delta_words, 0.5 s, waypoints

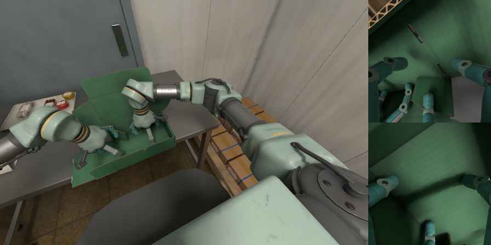R -169 510 385, -1 100 0, -56 -1 -83, 103, tips 0 -59 147, 53 31 146, -50 30 147. L -300 478 296, 15 94 31, -89 26 -38, 73, tips 0 45 147, 39 -23 147, -37 -24 147. Base. Camera 527, 0 75 67, 100 0 0

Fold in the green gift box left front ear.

R down 13 near 1 tipright 1 open 1t500499500i494499502m494502500 L left 71 up 9 near 113 tipnear 7 tipright 6 open 1t500499500i500500500m498501500 B500500500
